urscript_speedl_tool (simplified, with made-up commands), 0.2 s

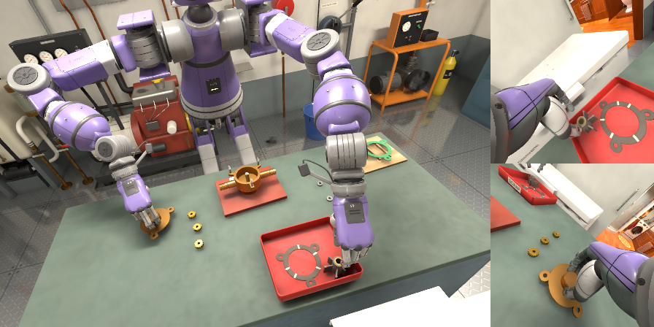R -338 564 442, 0 100 1, 44 0 -90, 30, tips 15 25 124, 24 70 125, 6 70 125, -10 43 56. L 147 522 276, 0 100 0, -2 0 100, 18, tips 15 -23 124, 15 -70 126, 7 -43 73, -10 -41 64. Base. Camera 607, -8 66 75, 99 12 0

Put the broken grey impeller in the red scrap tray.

right: speedl(in_tool([0.000, 0.000, 0.000, 0.00, 0.00, 0.00]), a=5)
right: rq_move(214)
right: set_thumb([0.000, 0.000, 0.000])
right: set_index([0.000, 0.000, 0.000])
right: set_middle([0.000, 0.000, 0.000])
right: set_ring([0.000, 0.000, 0.000])
left: speedl(in_tool([0.000, 0.000, 0.000, 0.00, 0.00, 0.00]), a=5)
left: rq_move(203)
left: set_thumb([-0.001, 0.005, 0.000])
left: set_index([0.000, -0.007, 0.000])
left: set_middle([0.000, 0.001, 0.009])
left: set_ring([0.000, 0.001, 0.005])
set_base([0.000, 0.000, 0.00])
